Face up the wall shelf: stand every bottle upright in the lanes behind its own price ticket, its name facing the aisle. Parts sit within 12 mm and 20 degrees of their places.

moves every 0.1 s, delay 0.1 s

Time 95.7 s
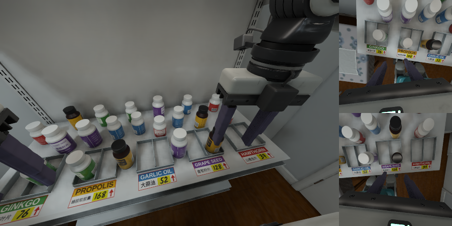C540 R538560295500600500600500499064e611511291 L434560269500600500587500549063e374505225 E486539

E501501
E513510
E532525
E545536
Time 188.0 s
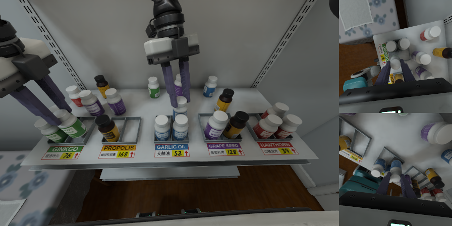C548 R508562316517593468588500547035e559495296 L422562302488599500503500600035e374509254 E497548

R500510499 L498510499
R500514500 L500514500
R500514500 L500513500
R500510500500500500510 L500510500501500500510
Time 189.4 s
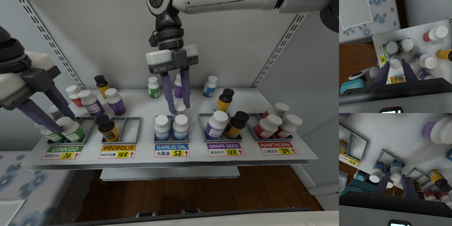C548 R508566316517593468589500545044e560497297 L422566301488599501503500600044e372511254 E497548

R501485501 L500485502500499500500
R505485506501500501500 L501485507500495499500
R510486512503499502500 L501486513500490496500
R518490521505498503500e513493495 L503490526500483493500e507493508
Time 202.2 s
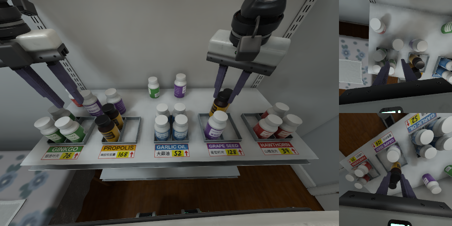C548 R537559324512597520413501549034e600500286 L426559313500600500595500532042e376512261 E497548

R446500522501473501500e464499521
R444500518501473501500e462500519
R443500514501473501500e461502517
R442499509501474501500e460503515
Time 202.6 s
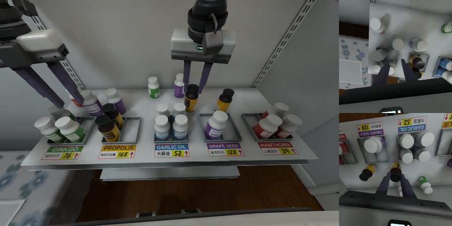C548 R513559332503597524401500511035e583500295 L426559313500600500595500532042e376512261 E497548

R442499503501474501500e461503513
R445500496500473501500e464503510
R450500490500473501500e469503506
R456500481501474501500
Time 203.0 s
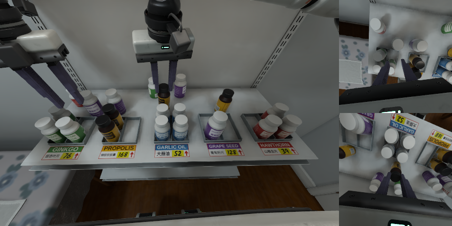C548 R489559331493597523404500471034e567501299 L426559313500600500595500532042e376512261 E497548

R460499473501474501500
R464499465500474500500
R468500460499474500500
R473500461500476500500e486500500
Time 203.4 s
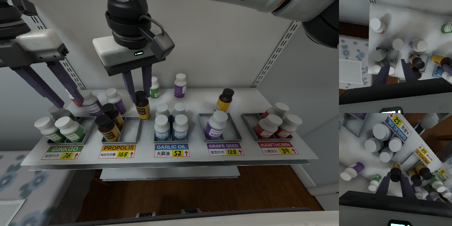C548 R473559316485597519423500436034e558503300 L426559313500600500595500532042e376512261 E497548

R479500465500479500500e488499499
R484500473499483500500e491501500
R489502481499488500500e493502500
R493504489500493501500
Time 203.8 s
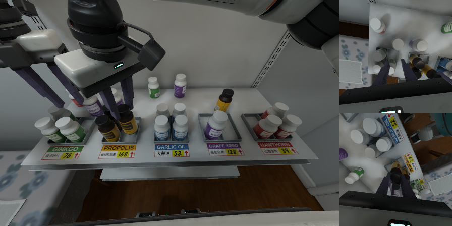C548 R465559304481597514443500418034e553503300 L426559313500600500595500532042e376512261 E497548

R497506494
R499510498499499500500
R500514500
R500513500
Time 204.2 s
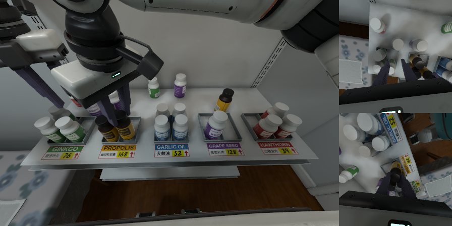C548 R464564302480597513445499416034e552505301 L426559313500600500595500532042e376512261 E497548

R500510500501500500510
R500506500501500500508
hold
hold
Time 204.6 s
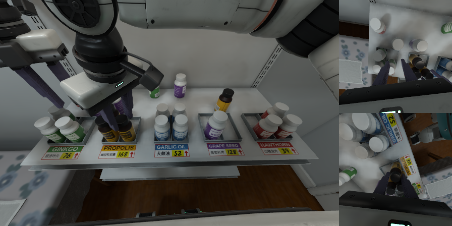C548 R464567302480597513445500416044e552506301 L426559313500600500595500532042e376512261 E497548

hold
hold
hold
hold
hold
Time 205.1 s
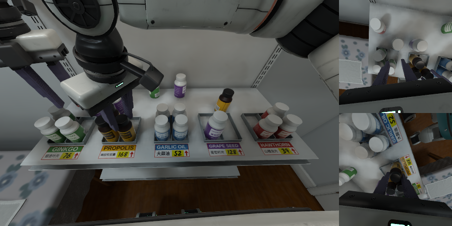C548 R464567302480597513445500416042e552506301 L426559313500600500595500532042e376512261 E497548

hold
R500494500 L500500500500500500515
R500487500500500500516 L499499501500499501500
R500484501 L497499503500496501500
R501485502500501500500 L495499506501492500500
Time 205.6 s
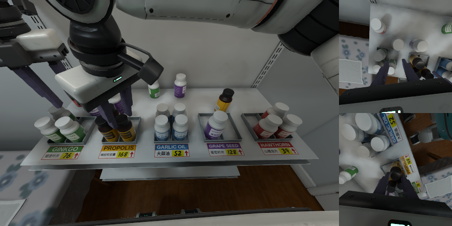C548 R464563302480597513445500416043e552505301 L425559314500600500594500533057e376512261 E497548

R505487505500502500500 L492500510501487500500e501496499
R510490511500503501500 L489500514502483501500
R518494522500505501500e518498500 L487500519502480501500
R525499532501507501500e525500501 L484500522502477501500
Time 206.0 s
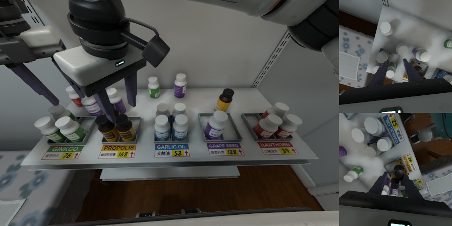C548 R467558306479597514442500418058e555503301 L421558319499600502585500552057e376511261 E497548

R532500541502511502500 L481500526502475502500
R538500547502514502500 L479500528502475503500
R541500550502516502500 L479500528502475503500
R542501551503518502500e529504497 L480501526502475502500
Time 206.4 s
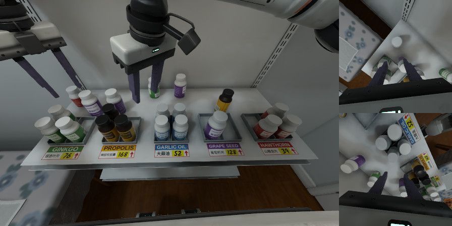C548 R484558328480596521426499432058e571506301 L411559332494600503556501583057e380510266 E497548

R541500550503518502500e525503496 L482502523502475502500
R540499549503517502500e521504496 L484503520502476503500
R537500545503515501500e516504497 L487507517501479503500
R532500539503513500500e511503498 L490510514501482502500
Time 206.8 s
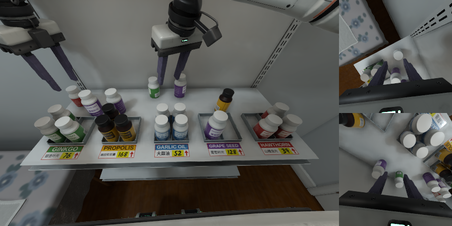C548 R502558349484594529412499453058e581508299 L405560341490599502523501597057e384509271 E497548

R524500530502509500500 L492509509501486502500
R517500521501506500500 L495506506501491501500
R511500513501504500500 L497503504500495501500
R505499506 L498502502
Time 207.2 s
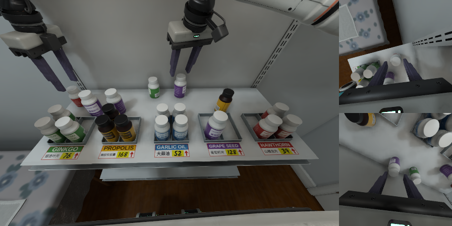C548 R510558359487594533407500463058e583509299 L402563344488599500507500600057e386510274 E497548

R502499502
L500500500501500500500
hold
R499500500
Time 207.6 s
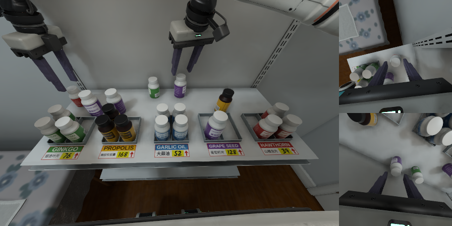C548 R511558360487593533407500463058e583509299 L402563344488599501506500600057e386510274 E497548

R499502500 L500502500
R500509500 L500509500
R500517500 L500516500
R500518501 L500516500
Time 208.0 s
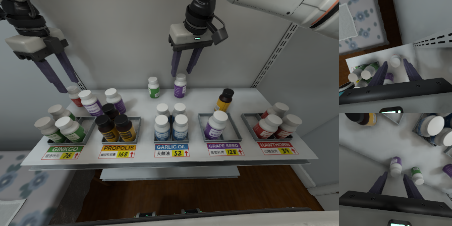C548 R511561360487593533407500463058e583511300 L402567344488599501506500600057e385511273 E497548

R500515500 L500513500
R500508500 L500507499
hold
hold
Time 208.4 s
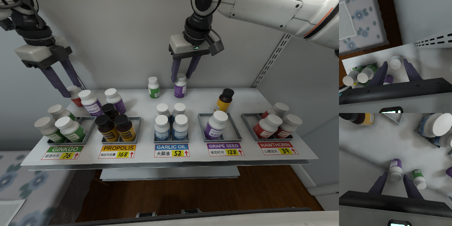C548 R511565360487593533407500463058e584513300 L402571344488599501506500600057e385513273 E497548

R500500499501500500460 L501500500500500500460
R500500499501500500460 L500500500500500500460
R500500500500500500460 L500500500500500500460
hold
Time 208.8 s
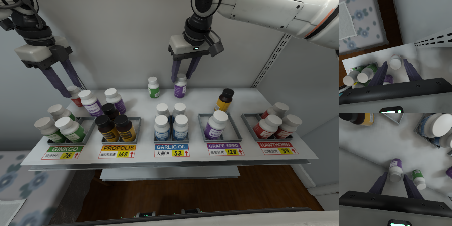C548 R511565360487593534407500463048e584513300 L402570344488599501506500600042e385513273 E497548

R500500500500500500460 L500500501500500500460
R500500500500500500490 L500500500500500500490
R500499500500500500490 L500499500500500500490
R500494500500500500490 L500493500500500500490
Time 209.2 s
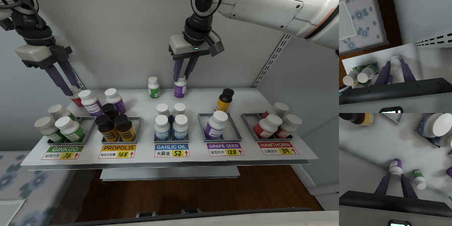C548 R511565360487593534407500463039e584513300 L402570344488599501506500600036e385513273 E497548

R500487500 L500487500
R500482500e497489497 L500483500
R500482500 L500483500
R500489500 L500489500
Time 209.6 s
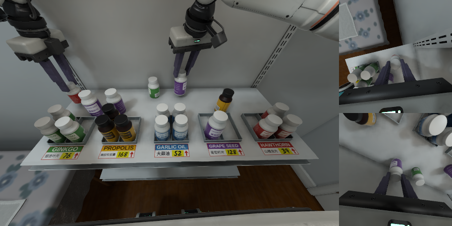C548 R511560360487593534407500463039e584510299 L402565344488599501506500600036e386511273 E497548

R500496500
L500499500
hold
hold
hold
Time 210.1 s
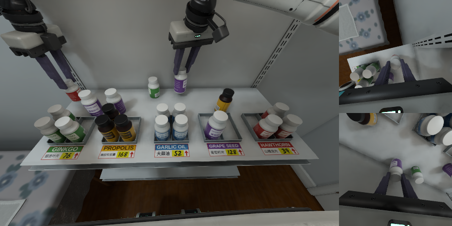C548 R511558360487593534407500463039e583509299 L402563344488599501506500600036e386510273 E497548

R501500499500501500500 L502500501500502500500
R503500497500502500500 L505500501500504500500
R507500491500505500500 L514500502500511500500
R512500484500508500500 L523500504500518500500
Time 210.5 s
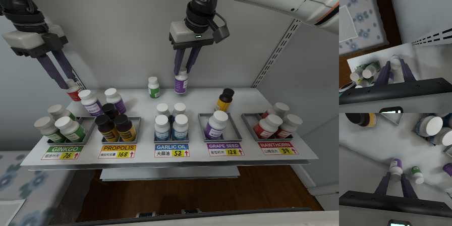C548 R512558358488593534406500467039e585509298 L405563344488599502515500599036e387510274 E497548

R519499477500513500500 L534500506500525500500e511495509
R525499470499517500500 L544500508500530500500e515494511
R529500463499521500500 L552499508500533500500
R532500459499524500500 L557500507500534500500
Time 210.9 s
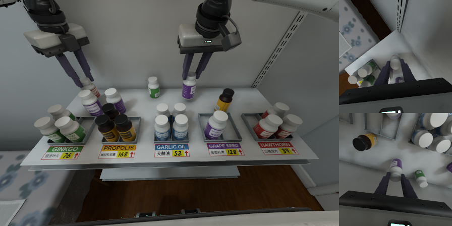C548 R522558345496593536400500491039e594506293 L423563348489599507555500583036e393508279 E497548

R535500458499525500500e522490482 L559499506500534499500
R536500458499525499500e521490481 L559500502500534499500
R537500459499525499500e520493482 L557500496500534500500
R537500461499525500500e520496482 L556500490500534500500
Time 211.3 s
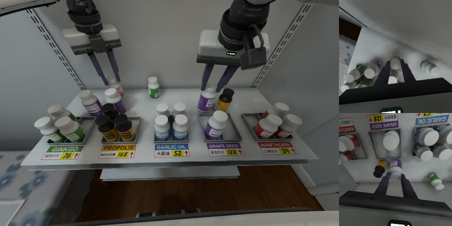C548 R538558327510593535404500529039e604503285 L449563349494599511590501544036e403508286 E497548

R534499465499525500500e517496483 L554500483500534499500
R530499470499524499500 L550500479500534499500
R521499473499522499500 L542499480500533500500
R513500475499520500500e501489491 L535500482499532500500
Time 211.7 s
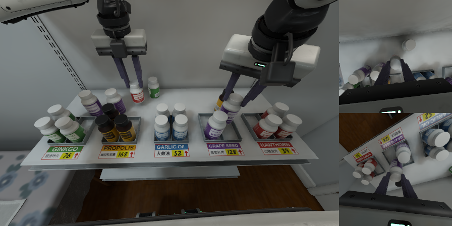C548 R551558313522593529420499561039e609502279 L471563341500599513600501494036e410507289 E497548

R506501478499515500500e497484491 L527501485499527499500
R500501483500510500500e495488495 L518502489500521499500
R498503489500506500500e496495500 L510504494500513500500
R499506495499503500500e497499502 L505506497500506500500
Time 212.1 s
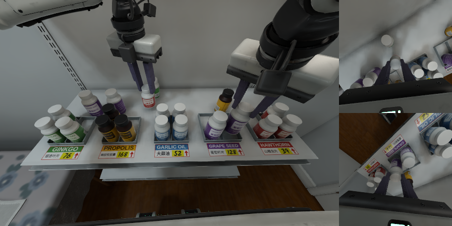C548 R552559306526593525432499573039e609497277 L480564336504599511592500462036e413509291 E497548

R500511498 L502510499500502500500
R499514499 L500514500
R499513500 L500513500
R500510500500500500510 L500510500500500500510
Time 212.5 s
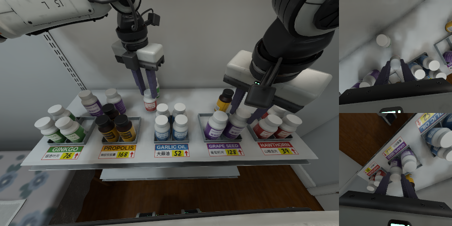C548 R552564305526593524433500574039e608499278 L480569335505599511592500460036e412511291 E497548

R500506500500500500507 L500506500500500500509
hold
hold
hold
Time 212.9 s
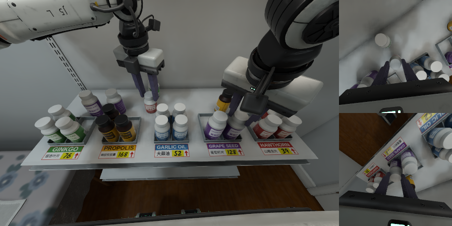C548 R552566305527593524433500574039e608499279 L480571335505599511592500460045e412512292 E497548

hold
hold
hold
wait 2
R500493500 L500494500
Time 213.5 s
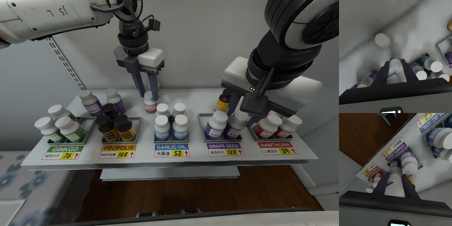C548 R552566305527593524433500574046e608499279 L480571335505599511592500460045e412512292 E497548

R500487500500500500511 L500487500500500500513
R500485500 L499484500
R499486501 L499485500
R493489504 L495485500
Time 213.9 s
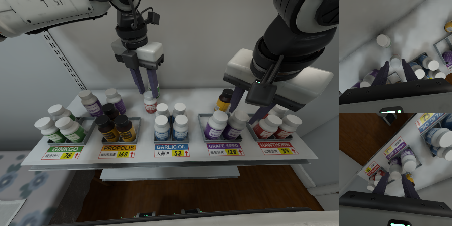C548 R552561305526593524433500574046e608498277 L480565335505599511592500460045e412509291 E497548

R485493506499500501500 L490485499501499500500
R473497511498499502500e478492512 L481487499501497500500
R461499516497499504500e469492518 L472489498501497499500e478495487
R450500521496499505500e461495524 L462493497502496499500
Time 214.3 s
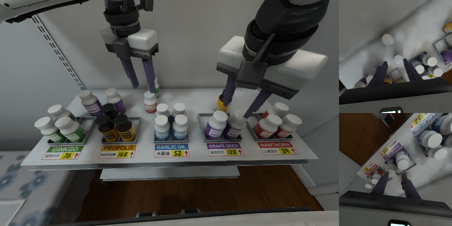C548 R543558309524594522432500573057e598494283 L474559335505599512593500462058e406507287 E497548

R442500524494498506500e455498526 L454498496503494499500
R438501526493498507500e453503524 L448501495503493499500
R437500526494498508500e453507522 L446500495503492499500
R438500526494498509500e452510519 L447500495503492499500
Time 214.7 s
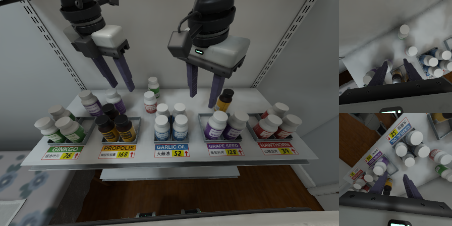C548 R521558318517598514431501572057e583494291 L456558333505598517595500469058e393509279 E497548

R439500526494498509500e450510515 L450500495502493500500
R443501524494498507500 L457500496502494500500
R450502521495498506500 L465500497502495500500
R461509517497499505500 L474500498501496500500
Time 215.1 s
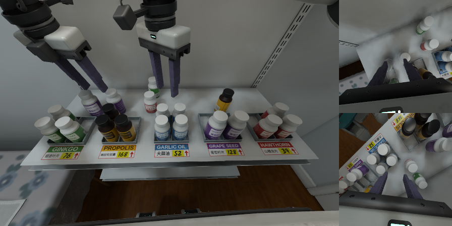C548 R494558329505600504429501570057e560499298 L435558331505598522598500480058e379513267 E497548

R472516513499499504500 L482500499501497500500
R483514508 L489500499
R491508505 L495499499500499501500
R497504502
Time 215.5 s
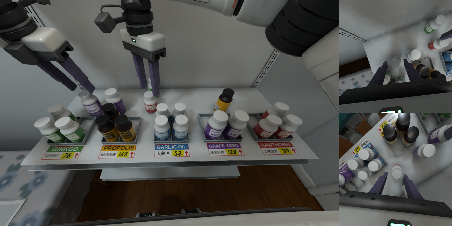C548 R481563335500600500428500569057e546506300 L425558330504597524599500484058e375516261 E497548

hold
hold
hold
hold
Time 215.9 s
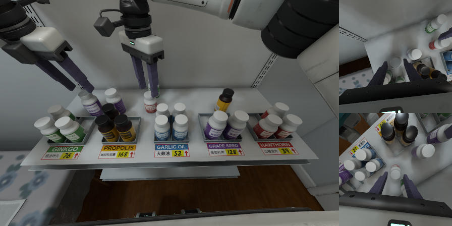C548 R480564335500600501428500569057e546506300 L425558330503597524599500485058e375515261 E497548

hold
R500499501499500500500
hold
hold
hold
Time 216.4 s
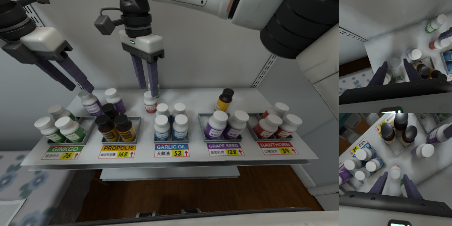C548 R480564335500600500428500569057e546506300 L425558330503597524599500485058e375515261 E497548

R500508499 L500509500
R500516499e504503502 L500518500
R500517500 L499519501
R500512500 L500514500
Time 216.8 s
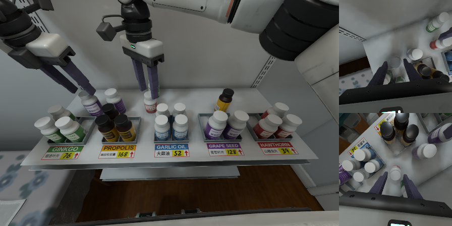C548 R480567335500600500428500569057e547507301 L425562330503597523599500485058e374517261 E497548

R501507500
L500502500
hold
R500499500500500500460 L500500500500500499460
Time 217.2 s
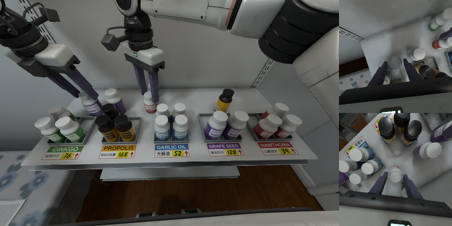C548 R480571335500600500428500569057e547508302 L425566330503597524599500485058e374519261 E497548

R500499500500500500460 L500500500500500499460
R499500500500500500460 L500500500500500500460
hold
R500500500 L500500500500500500461
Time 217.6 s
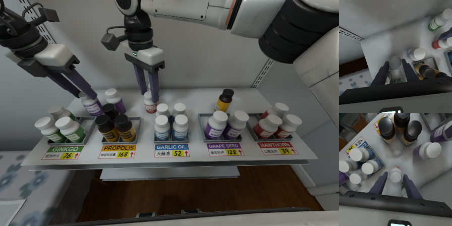C548 R480571335500600500428500569051e547508302 L425566330504597524599500485039e374519261 E497548

R501500500500500500460
R500499500 L500499500
R500493501 L500493500
R500487500 L500487500
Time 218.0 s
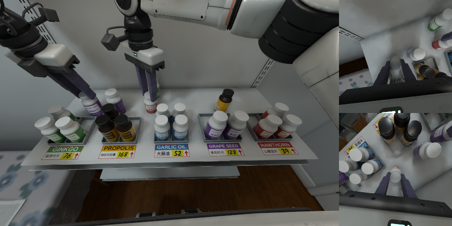C548 R480570335500600500428500569038e547508301 L425565330504597523599500485039e374518261 E497548

R500483499 L500483500
R500483500 L500482500
R500489500 L500488500
hold
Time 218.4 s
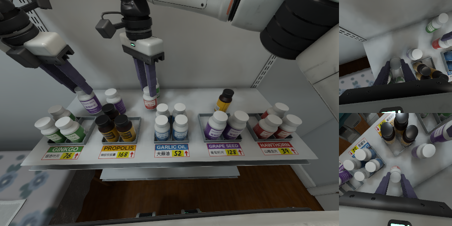C548 R480563335500600500428500569038e546506300 L425558330504597524599500485039e375516261 E497548

hold
R500500500
hold
R501500500 L501500502
R503500500 L503500505
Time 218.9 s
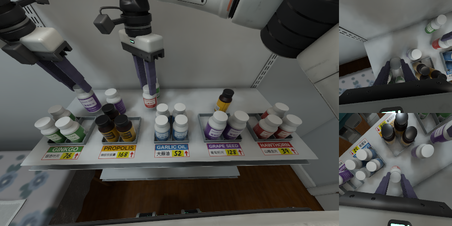C548 R480563335500600500428500569038e546506300 L425558331504597524599500485039e375516262 E497548

R509500500 L507500511
R515499500 L512500519501501501500e512494515
R523499499e524494500 L519500527501502501500e519491522
R530500498 L524499532500502500500e525491527
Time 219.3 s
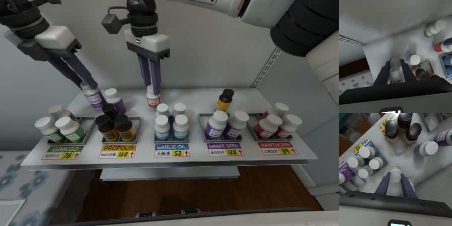C548 R487563335500600500428500569038e553504301 L431558339504597524599500484039e381514268 E497548

R538500498500500500500 L529499530500503500500
R544499497 L533499524501503500500
R547499494 L539499514501504500500
R547500490e546499491 L544500505501505500500
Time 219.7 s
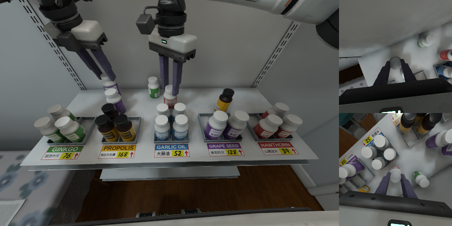C548 R505563333500600500428499569038e572504300 L445558349505597523598500479039e393511280 E497548

R546500486e545498487 L549500496501506500500
R545499483e544500484 L554499489500506499500
R545499481e543502482 L556499485500507499500
R545500481e542504480 L556499484500507500500
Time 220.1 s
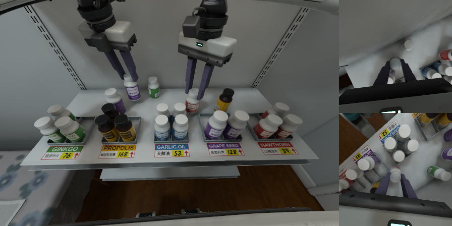C548 R523563327499600501428499569038e588504295 L465558346507597523596500471039e401509285 E497548

R546500484e541507478 L557499483500507500500
R547500487e538509477 L557500484500507499500
R546500490e534509476 L556500485500507499500
R545500493 L556500485500507500500
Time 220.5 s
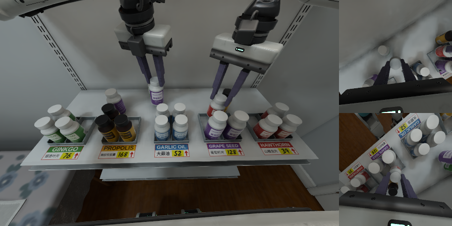C548 R546563320500600500428499569038e610508282 L493558338509597522592500460039e420506292 E497548

R544499497 L557499483500506500500
R544499498 L556499481500505499500
R542500499 L552500478501505499500
R538500500 L548500476501504499500
